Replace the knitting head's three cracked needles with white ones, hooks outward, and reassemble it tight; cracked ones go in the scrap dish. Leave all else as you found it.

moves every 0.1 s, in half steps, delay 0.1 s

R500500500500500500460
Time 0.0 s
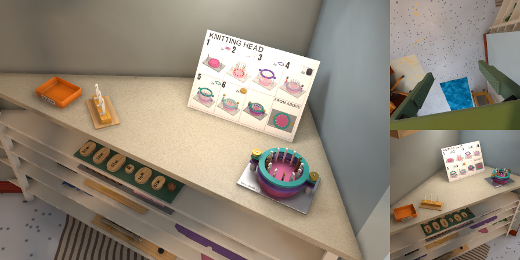C544 R631686246500600500499500600104e525584271

R489500512500498500460
R470500534500496500460
R451498555500494500460
R442498569500494500460
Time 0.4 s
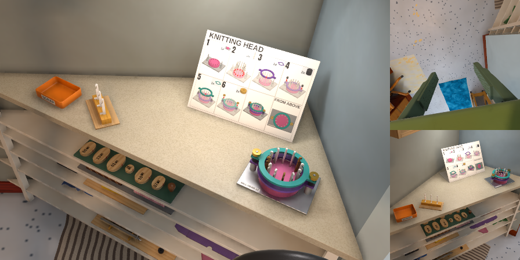C544 R627686251500600500497500600074e523581273

R443500567500494500467
R452498554500494500500
R470500534
R488500514
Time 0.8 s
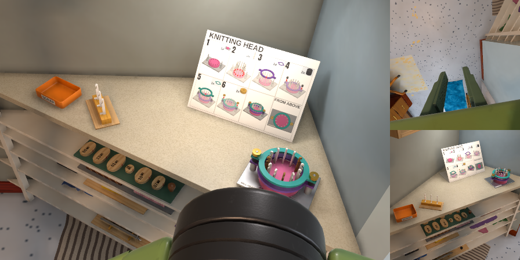C544 R616686264501600500492500600034e514572281

hold
hold
hold
B500500503
B500500511
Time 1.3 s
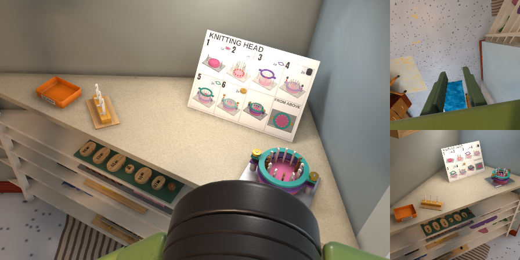C544 R616685265500600500492500600034e513571282

B500500522
B500500533
B500500543
B500500553
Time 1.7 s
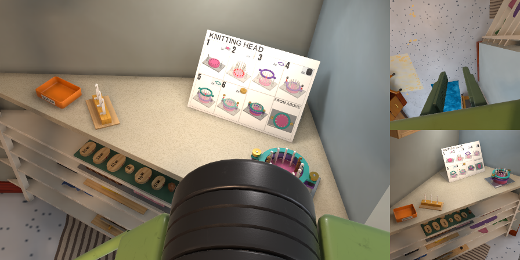C544 R617686278500600500486500599034e514571289

B500500561
B500500567
B500500572
B500500576
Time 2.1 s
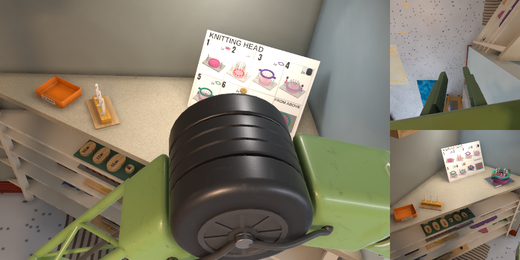C544 R617686319500600500469500595034e514571311

B500500579
B500500579
B500500578
B500500576
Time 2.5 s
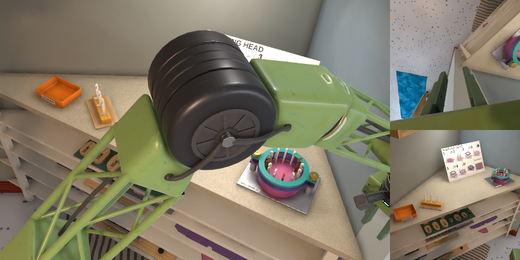C544 R606686372500600500447500585034e507571340

B500500572
B500500566
B500500558
B500500550
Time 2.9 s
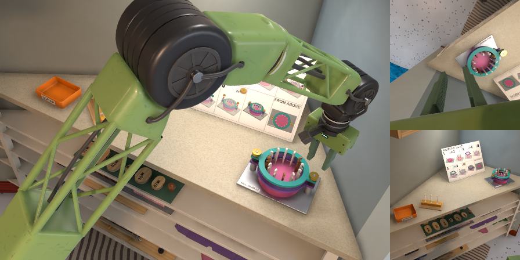C544 R585685417500600500430500572034e496571364

B500500541
B500500532
B500500521
B500500509
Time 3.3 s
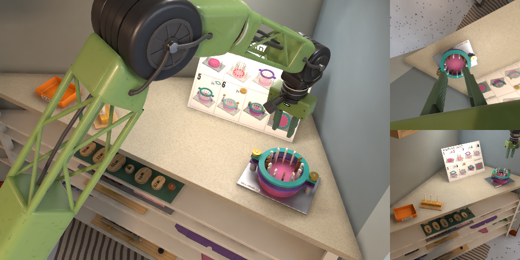C544 R568685441500600500422500562034e486571377

hold
hold
hold
hold
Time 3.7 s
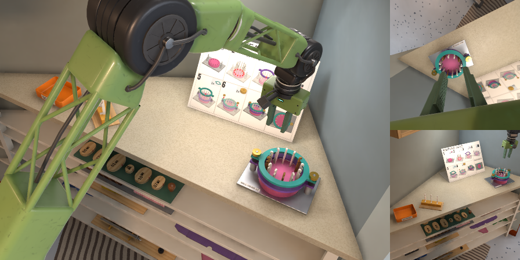C544 R566685444500600500421500561034e485571378

R501500507500530500500
R499500515500560500500
R497500521500572500500
R497500521500578500500
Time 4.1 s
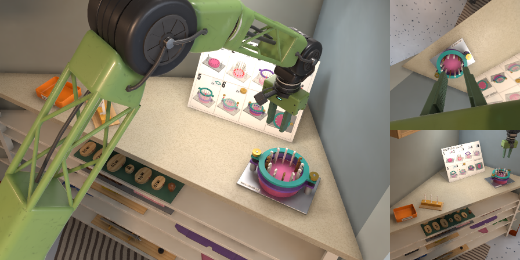C544 R566686445500600500436500577034e485572379

R499500522500580500500
R499500522500580500500
R497500521500582500500
R498500520500582500500
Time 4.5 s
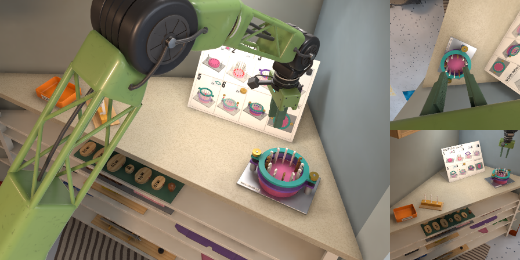C544 R566686450500600500490500599034e486574382

R500500521501580498500
R500500521501580498500
R497500521502580501500
R499502522502582501500
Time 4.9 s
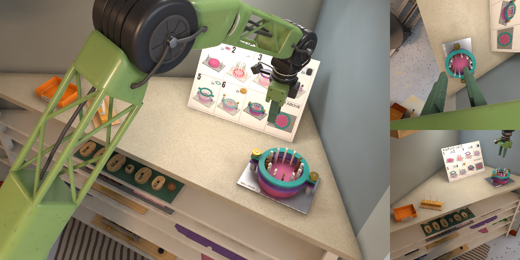C544 R565685454501600500549500587034e486575385

R497502521500582500500
R497506521500580500500
R497512521500580500500
R500522521500580500500
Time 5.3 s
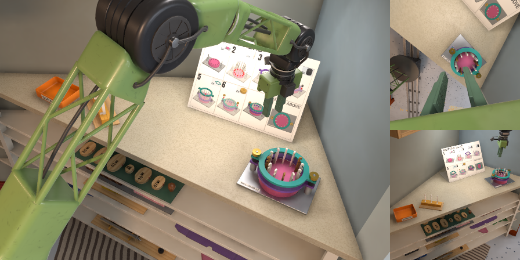C544 R565686459500600500590500544034e486577388

R499548518500570500500
R499576513500554500500
R500598509500530500500
R501608503501510498500
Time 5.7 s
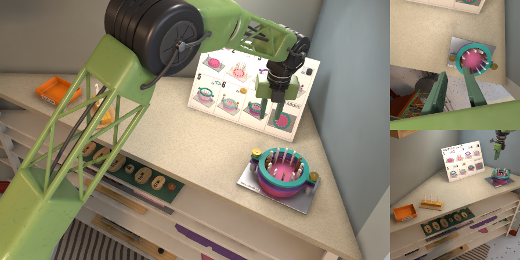C544 R565696463500600500600500493034e489582392

R502600501
R500580500500500500500
R500544500
hold
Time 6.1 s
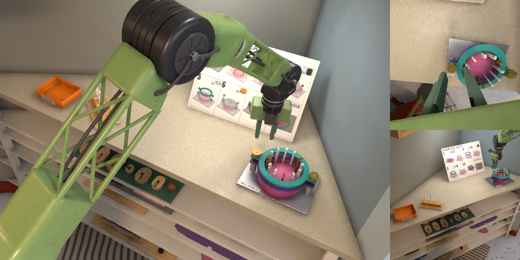C544 R565717463500600500599500489034e494590398

R498498499
hold
hold
hold
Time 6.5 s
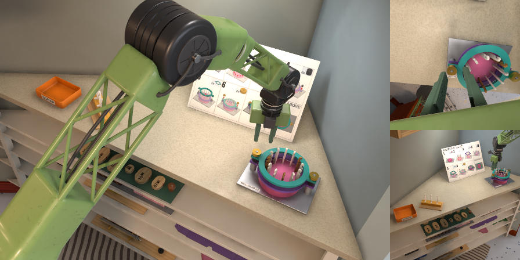C544 R565719463500600500599500489034e495591398

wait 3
R487514486
R477530476500498500500
R482538483
R494544494
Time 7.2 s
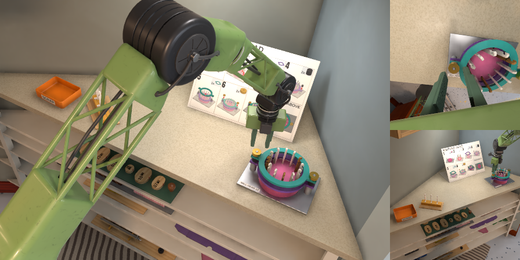C544 R562723460500600500599500489034e494590398

R500546500
R500540500
R500524500
hold
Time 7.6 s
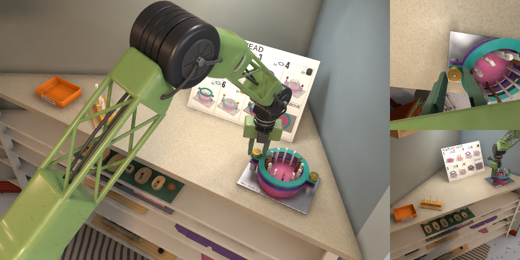C544 R562732460500600500599500489034e497594400

hold
R500500500500500500481
hold
hold
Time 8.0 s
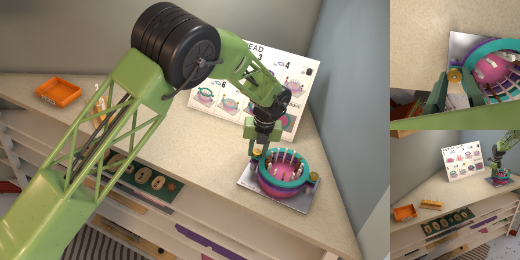C544 R562732460500600500599500489027e497594400

hold
hold
hold
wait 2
R500498500500466500500
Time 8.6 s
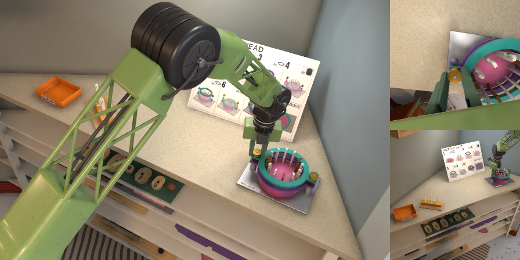C544 R562732460500600500599500490026e497594400

R500498500500432500500
R500498500500420500500
R500498500500418500500
R500498500500418500500
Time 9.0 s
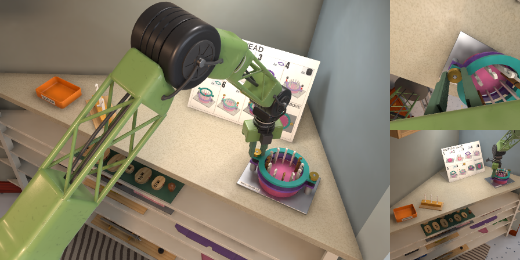C544 R562732460500600500596500529026e497594400

R500498500500418500500
R500498500500418500500
R500498500500420500500
R500498500500420500500
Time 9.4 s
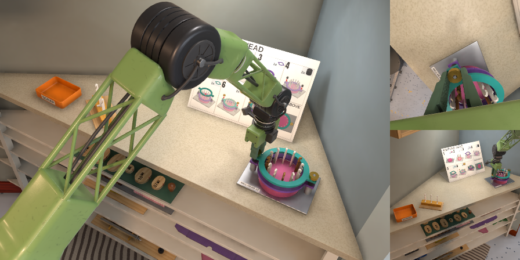C544 R562732460500600500561500579026e497594400

R498498499500418500500
R498498499500418500500
R498498499500420500500
R498498499500420500500
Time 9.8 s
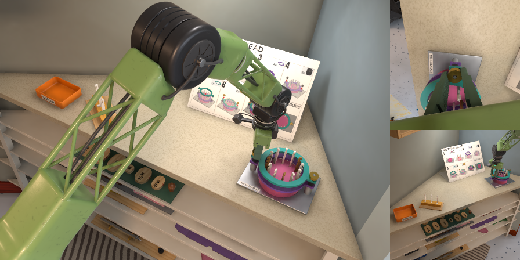C544 R562732460500600500505500600026e497594400

R498498499500418500500
R499498497500418500500
R499498497500418500500
R499498497500418500500
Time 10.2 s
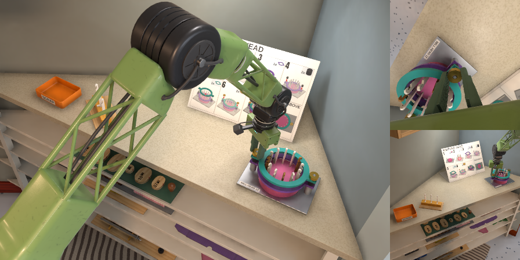C544 R562732460500600500446500584026e497594400

R499498497500420500500
R499498497500420500500
R499498497500418500500
R499498497498418499500
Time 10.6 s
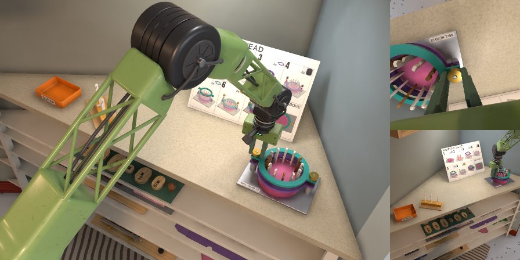C544 R562732461500600500408500538026e497594400

R499498497498420499500
R500498496500420500500
R502498496500418500500
R502498496498418499500
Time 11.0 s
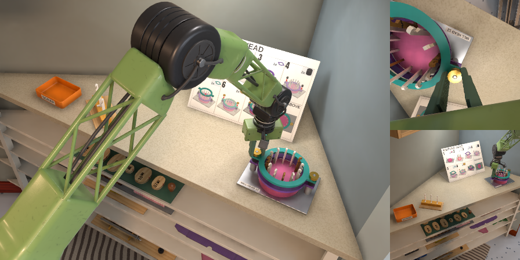C544 R561732461500600500402500478026e497594400

R502498496498418499500
R502498496500418500500
R502498496500420500500
R502498496501420498500
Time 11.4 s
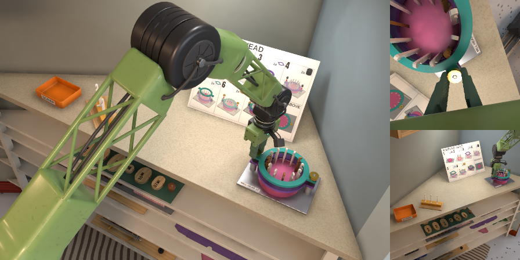C544 R561732461500600500433500426026e497594400

R502498496501418498500
R504498497501418498500
R503498499501420498500
R503498499501420498500
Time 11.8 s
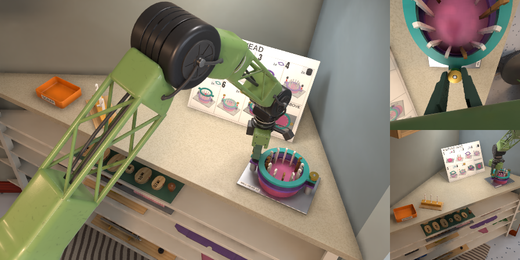C544 R561732460500600500488500401026e497594400

R503498499501418498500
R503498499501428498500
R503498499501460498500
hold
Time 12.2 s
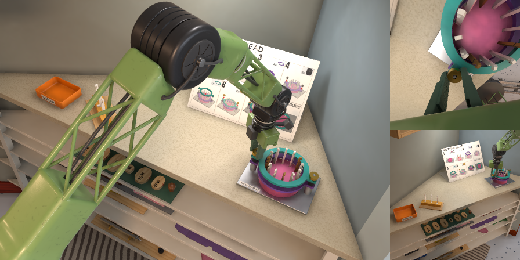C544 R561732460500600500545500411026e497594400

hold
R503498499501500498510
R503498499501500498508
hold
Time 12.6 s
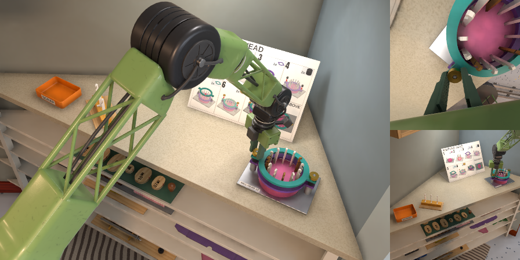C544 R562732460500600500550500413029e497594400

hold
R500500500500502500500
R500500500500524500500
R500500500500556500500
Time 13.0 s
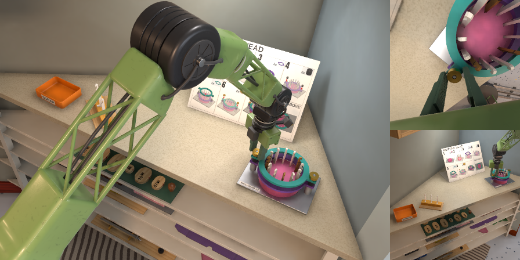C544 R562732460500600500548500412034e497594400

R500500500500576500500
R500500500500580500500
R500500500500580500500
R500500500500580500500
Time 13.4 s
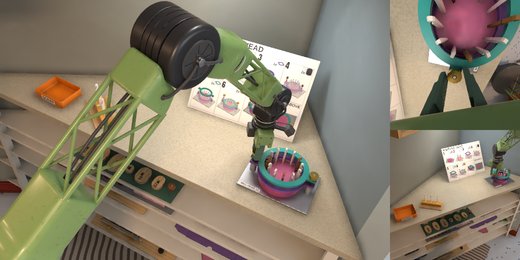C544 R562732460500600500494500400034e497594400

R500500500500580500500
R500500500500580500500
R500500500500580500500
R500500500500580500500
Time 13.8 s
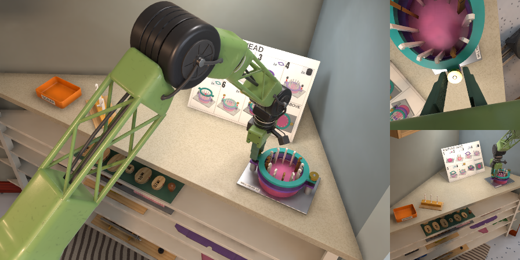C544 R562732460500600500438500421034e497594400

R500500500500580500500
R500500500502580501500
R500500500502580501500
R500500500500580500500
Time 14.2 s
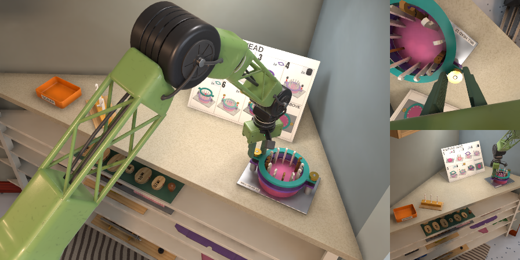C544 R562732460500600500404500470034e497594400

R500500500500578500500
R500500500500578500500
R500500500500580500500
R499500502500580500500
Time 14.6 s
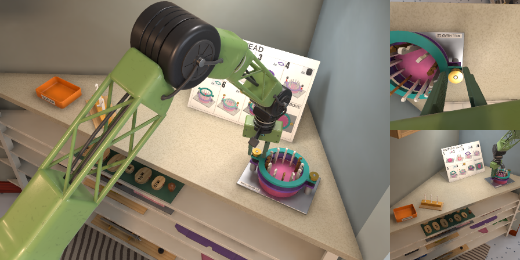C544 R562732460500600500404500529034e497594400

R500500500500580500500
R500500500500580500500
R500500500500580500500
R500500500500580500500
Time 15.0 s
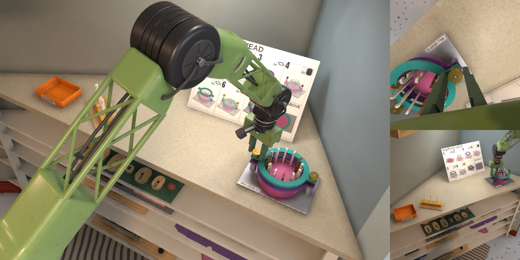C544 R562732460500600500438500579034e497594400

R500500500502580501500
R500500500502580501500
R500500500500580500500
R500500500500580500500
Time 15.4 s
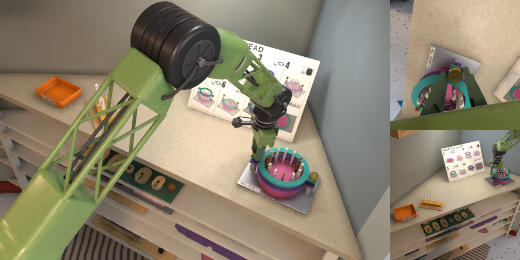C544 R562732460500600500494500600034e497594400

R500500500500580500500
R500500500500580500500
R500500500500580500500
R500500500500580500500
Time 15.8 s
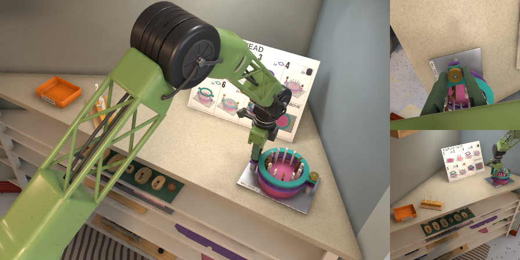C544 R562732460500600500552500585034e497594400

R500500500500580500500
R500500500500578500500
R500500500500578500500
R500500500500580500500
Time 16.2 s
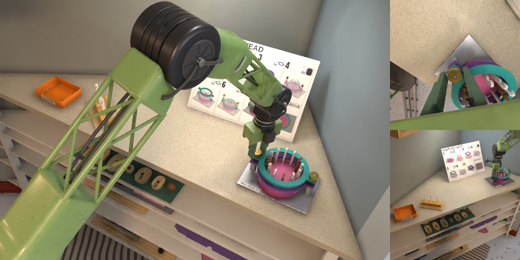C544 R562732460500600500591500541034e497594400

R500500500500580500500
R500500500500580500500
R500500500500568500481
R500500500500536500500
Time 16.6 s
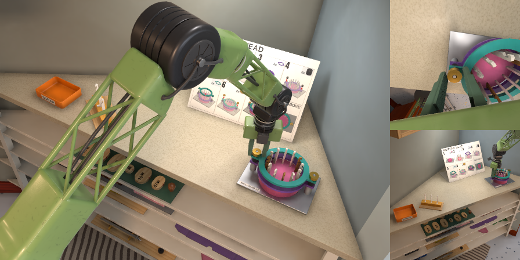C544 R562732460500600500599500483034e497594400

R500500500500510500500
R500500500
hold
hold
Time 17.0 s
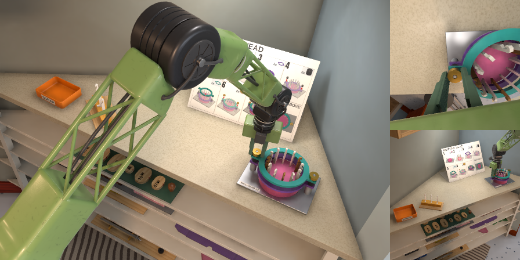C544 R562732460500600500596500474026e497594400

hold
hold
R500500500500466500500
R500498500500432500500
R500498500500422500500
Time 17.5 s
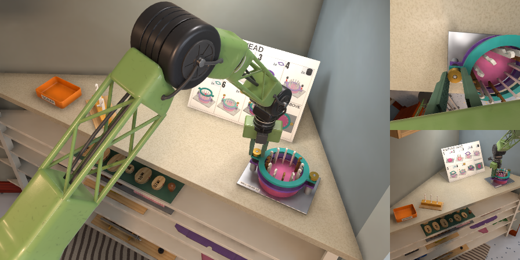C544 R562732460500600500600500491026e497594400

R500498500500420500500
R500498500500420500500
R500498500500420500500
R500498500500420500500
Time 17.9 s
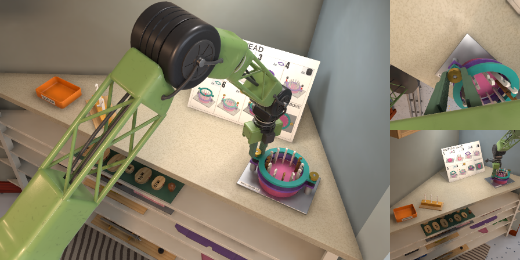C544 R562732460500600500587500549026e497594400

R500498500500420500500
R500498500500420500500
R500498500500420500500
R500498500500420500500
